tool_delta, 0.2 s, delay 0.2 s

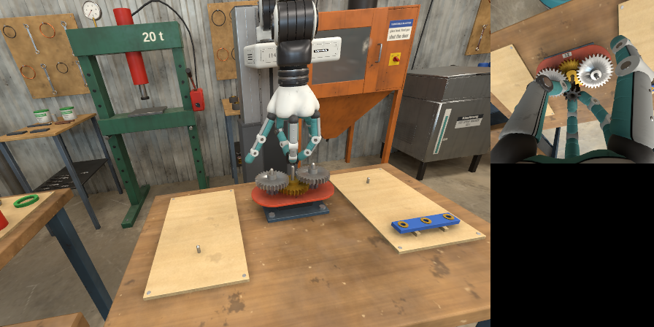R 90 210 476, 0 100 0, 45 0 -89, 20, tips 0 -18 145, 89 -29 144, 11 15 146, -11 15 146, -95 -31 143. Base. Camera 350, -4 43 90, 100 8 0

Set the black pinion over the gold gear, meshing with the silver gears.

R500500517500500500486t500515491i500500500m491489493r509487491l496498497 B500500500
